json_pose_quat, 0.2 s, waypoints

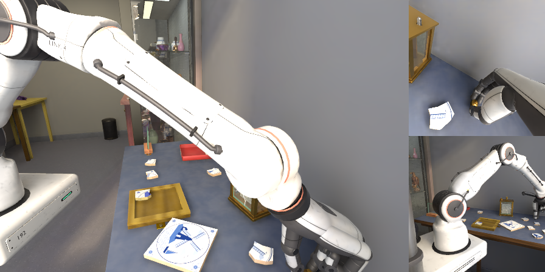R 815 -114 21, -1 1 -100, 98 21 -1, 14, tips 21 49 177, 33 85 178, 9 84 178, -14 61 79, -31 60 72. Base. Camera 627 -439 398, -4 95 -30, 100 4 -1
{"arm": {"position": [0.815, -0.114, 0.021], "rotation": [0.004, -0.627, -0.779, 0.000], "gripper": 0.014, "thumb": [0.021, 0.049, 0.177], "index": [0.033, 0.085, 0.178], "middle": [0.009, 0.084, 0.178], "ring": [-0.014, 0.061, 0.079], "little": [-0.031, 0.060, 0.072]}, "base": [0.000, 0.000, 0.000]}

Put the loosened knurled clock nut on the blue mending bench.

{"arm": {"gripper": 0.016, "thumb": [0.021, 0.048, 0.177], "index": [0.033, 0.086, 0.178], "middle": [0.009, 0.086, 0.178], "ring": [-0.014, 0.062, 0.079], "little": [-0.030, 0.059, 0.072]}}
